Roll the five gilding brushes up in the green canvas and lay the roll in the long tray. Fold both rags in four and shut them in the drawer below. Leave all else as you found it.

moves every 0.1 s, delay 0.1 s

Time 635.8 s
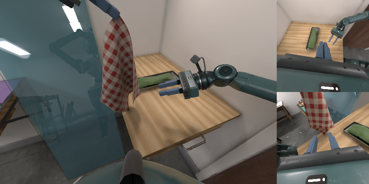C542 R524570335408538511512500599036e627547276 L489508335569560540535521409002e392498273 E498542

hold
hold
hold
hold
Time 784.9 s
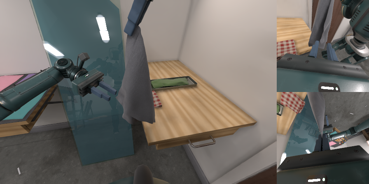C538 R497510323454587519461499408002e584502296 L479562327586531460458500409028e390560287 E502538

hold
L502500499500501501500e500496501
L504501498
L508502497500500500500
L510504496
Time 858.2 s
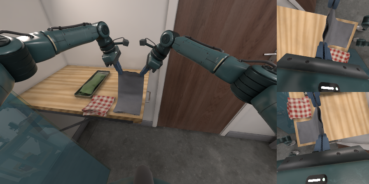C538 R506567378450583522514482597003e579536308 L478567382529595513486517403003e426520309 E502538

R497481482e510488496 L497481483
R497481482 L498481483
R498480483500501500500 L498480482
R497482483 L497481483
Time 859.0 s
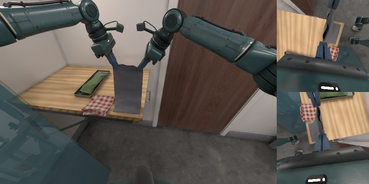C538 R503551362450583524515481597003e587528305 L476551366530594514485519403003e413509300 E502538

R497486479502500500500 L497485479502500500500e484489486
R497486479502500500500 L496486479502500500500e485489485
R497486479502499500500 L497486479502500500500e486491486
R497487479502499499500 L497487479502500499500e486493486
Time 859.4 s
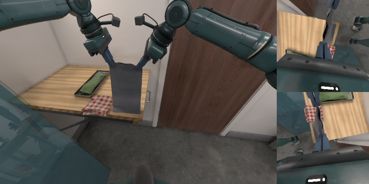C538 R502545353450583527514477596003e590525303 L474545357530594518486523404003e406505294 E502538

R496490478502500499500 L496489478
R496494477 L496494477502500500500
R497497476502500500500 L496497476502500500500
R497499476502500500500e508493494 L496499475502500500500
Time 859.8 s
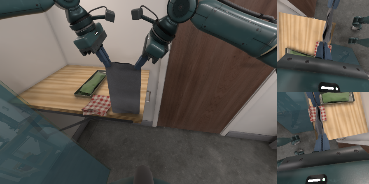C538 R501542344451582529514474596003e593522301 L473542348531593521486526405003e400504288 E502538

R496500475502500500500 L496500475502500499500
R496501476502500499500 L497501476
R497508481 L497508482501500500500
R498515489 L498515488e492503494
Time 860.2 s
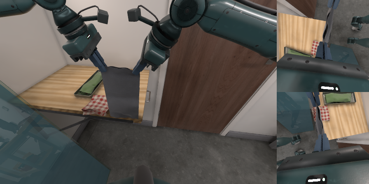C538 R499543334452582532514471595003e595520300 L472543338531592524486529405003e394505283 E502538

R499522496499500500500 L499522495499500500500e496504499
R500524500498500501500 L500523501498501500500
R501524507498500501500 L501524507497500500500
R502521513498500500500 L502521513498500501500
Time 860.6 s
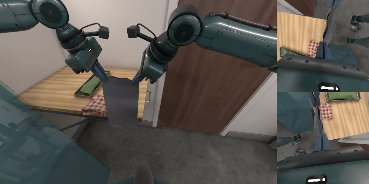C538 R499553334451582530515474595003e597525300 L471553338531593521486527405003e393508284 E502538

R503519516498500500500 L503520516498500501500
R503519517498500500500 L503519517
R503518519 L503518519499500500500
R503516520 L503516520
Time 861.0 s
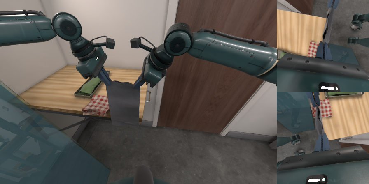C538 R500561341451583528514476596003e596530301 L473561345531593519486524404003e396511289 E502538

R503515521 L503515521e510504511
R503515521 L503515521e511503510
R503515520 L503515521
R503515521 L503515521
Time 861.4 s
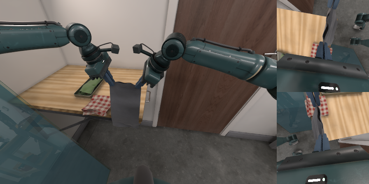C538 R501566349451583528514476596003e595533302 L474566353531593519485524404003e400512293 E502538

R503514521e495507503 L503514521
R503515521e496504502 L504514521501500500500
R504514521502500500500e495506503 L504514521503500499500
R504514522503500500500e496508502 L503514522504500499500
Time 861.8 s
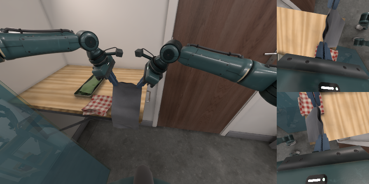C538 R503573359451582529514475596003e592537304 L475573363531593520485526404003e405517299 E502538

R503513522504500500500 L503513522504500499500
R503514522504500499500 L503515522503500500500
R503513522504500499500 L504513522503500500500
R503514522503500500500 L504514522504499500500
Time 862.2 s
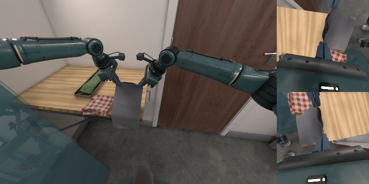C538 R504578367452581533514470595003e591540304 L476578371531592524485530406003e409520302 E502538

R504514522503500500500 L503514522504500499500
R504514522504500499500 L503514522504500499500e512509508
R503513522504500499500 L503513522504500499500e513508508
R503513522504500500500 L503513522504500500500
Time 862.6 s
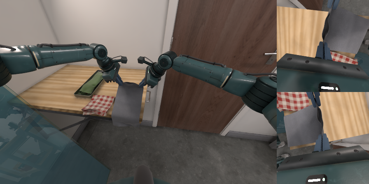C538 R505585378452580537513465593003e586544306 L478585382532590529486535407003e415525306 E502538

R503514523504500500500 L504513523504500499500
R504513522504501499500 L504513522504500499500
R503510518503501499500 L502510518
R502507513502500500500 L502507513503500500500
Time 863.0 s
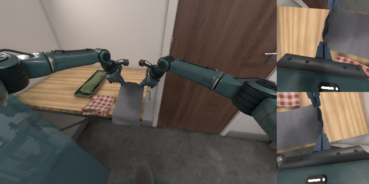C538 R507590386453578541514461591003e582548307 L479590390533588533486539409003e421531310 E502538

R501503507 L501504507
R500501502501500500500
hold
hold
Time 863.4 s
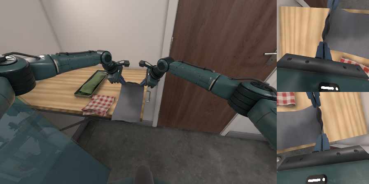C538 R507591388453578542513460590003e581548307 L480591392533588535486541410003e422532310 E502538

hold
hold
hold
hold
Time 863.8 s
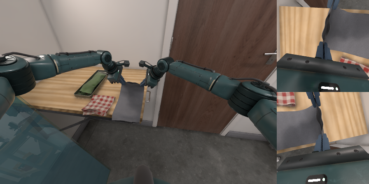C538 R507591388453578542513460591003e581548307 L479591392533588535486541410003e422532310 E502538

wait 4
R500497498 L500497498
R499494495 L499494495
R499490492 L499490492500499500500
R498488489 L498487490
R499486488e509491498 L498486488
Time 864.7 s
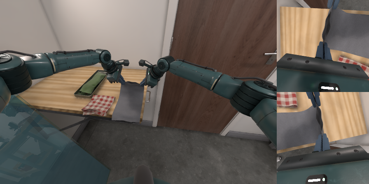C538 R507588386453578542513460590003e583547307 L479588390533588535487541410003e419529309 E502538

R499486488e511490496 L498486487
R498489487501499500500e510491497 L498488487e490488494
R498491486 L498491486e490488493
R497492484501500500500 L497492485
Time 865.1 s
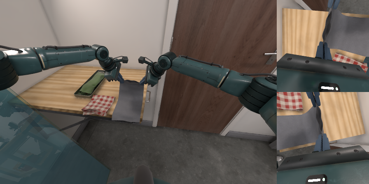C538 R506583380453577542513459590003e587543306 L478583384533588535487541410003e414524306 E502538

R498493483 L498493484501500500500
R498493483501500500500 L497493484502500500500
R498493484502500500500 L498494483
R497495484502500500500 L497495483502500499500
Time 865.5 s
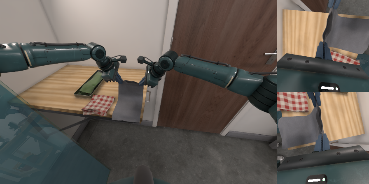C538 R505580373453577543513457589003e591541304 L477580378533587537487543411003e408521302 E502538

R497497484503500500500 L497497484502500499500
R497500483503500499500 L498499484503500499500
R497501483504500499500 L498501484504500500500
R498502483504500499500 L497503483505500500500e488494490
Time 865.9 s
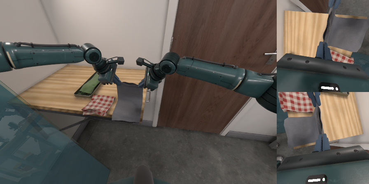C538 R504579366453575547513454588003e594541303 L476578371534585540488546412003e403519298 E502538

R498502483505500500500 L497503483505500499500e488493489
R497503483505500500500 L498502483504500499500e488497490
R497505484505500499500 L498504484504500499500e489500491
R498507485505500499500 L497506486505500499500
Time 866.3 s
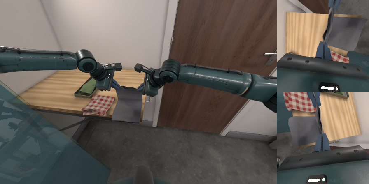C538 R503580360454572551513448584003e597542301 L475580364534582545488552415003e399518295 E502538

R498508486505500499500 L497509486506500499500
R498508486505500499500 L498509486506501500500
R498509486506500499500 L498509486505500500500
R498510486506500499500 L498510486505500499500
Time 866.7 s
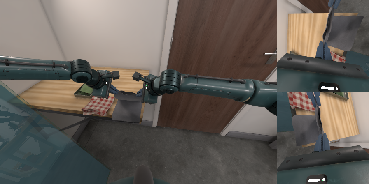C538 R502583353455568557512441580003e599545300 L474583358535578552488559420003e394519291 E502538

R498510487506500499500 L498510486505500499500
R498510487506500499500 L498511487506500499500
R498511488506500499500e500508499 L498511489506500499500
R498512489506500499500 L498512490506500499500
